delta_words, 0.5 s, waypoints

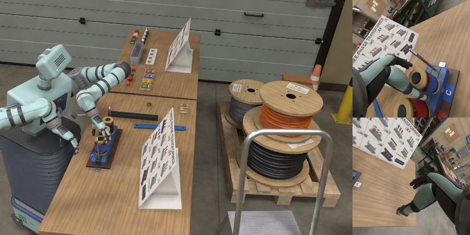R -397 1032 1198, 0 100 0, 87 0 -49, 66, tips 12 0 105, 18 79 106, 3 79 105. L -305 1131 1402, 0 100 0, -83 0 56, 80, tips 13 6 104, 20 -84 106, 5 -88 105. Base. Camera 2085, 3 58 82, 100 -6 0

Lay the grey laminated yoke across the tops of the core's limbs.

R right 0 close 1t500501500i500499500m500500500 L right 19 up 42 away 56 cw 9 close 34t500484500i500515499m500519500 B500500500
